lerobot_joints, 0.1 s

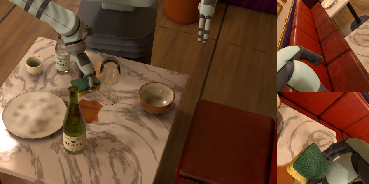R joints 120 59 -100 113 -122 52 -144, 555 -54 827, 0 -7 -100, 75 66 -4, 41, tips 13 13 105, 18 66 106, 4 66 105. L joints 94 98 -36 123 127 -108 88, 483 285 1037, 0 0 -100, -100 0 0, 81, tips 13 10 103, 18 -89 104, 3 -90 105. Torso joints 107. Camera 1613 112 1869, -71 0 -71, -7 99 8
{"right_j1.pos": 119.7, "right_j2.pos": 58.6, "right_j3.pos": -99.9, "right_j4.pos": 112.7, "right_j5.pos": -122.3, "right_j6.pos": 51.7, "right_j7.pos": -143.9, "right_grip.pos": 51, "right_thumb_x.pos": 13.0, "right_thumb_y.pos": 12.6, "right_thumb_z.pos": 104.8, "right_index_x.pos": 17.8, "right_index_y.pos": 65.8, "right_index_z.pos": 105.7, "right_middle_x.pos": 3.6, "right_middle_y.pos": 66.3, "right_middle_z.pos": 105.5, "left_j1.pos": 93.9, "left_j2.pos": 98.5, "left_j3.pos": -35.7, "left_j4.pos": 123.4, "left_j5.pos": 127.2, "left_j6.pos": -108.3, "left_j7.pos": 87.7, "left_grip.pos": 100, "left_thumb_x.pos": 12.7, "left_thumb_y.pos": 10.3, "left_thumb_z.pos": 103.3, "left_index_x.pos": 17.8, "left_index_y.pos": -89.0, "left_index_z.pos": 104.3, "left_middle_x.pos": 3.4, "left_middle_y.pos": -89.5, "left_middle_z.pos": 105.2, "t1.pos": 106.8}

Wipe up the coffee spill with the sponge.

{"right_j1.pos": 113.2, "right_j2.pos": 55.0, "right_j3.pos": -100.8, "right_j4.pos": 106.7, "right_j5.pos": -124.5, "right_j6.pos": 45.5, "right_j7.pos": -145.5, "right_grip.pos": 32, "right_thumb_x.pos": 12.3, "right_thumb_y.pos": 16.8, "right_thumb_z.pos": 104.5, "right_index_x.pos": 17.8, "right_index_y.pos": 63.3, "right_index_z.pos": 105.4, "right_middle_x.pos": 3.6, "right_middle_y.pos": 64.5, "right_middle_z.pos": 105.2, "left_j1.pos": 93.9, "left_j2.pos": 98.5, "left_j3.pos": -35.7, "left_j4.pos": 123.4, "left_j5.pos": 127.3, "left_j6.pos": -108.3, "left_j7.pos": 87.7, "left_grip.pos": 100, "left_thumb_x.pos": 12.7, "left_thumb_y.pos": 10.3, "left_thumb_z.pos": 103.3, "left_index_x.pos": 17.8, "left_index_y.pos": -89.0, "left_index_z.pos": 104.3, "left_middle_x.pos": 3.4, "left_middle_y.pos": -89.5, "left_middle_z.pos": 105.2, "t1.pos": 106.8}
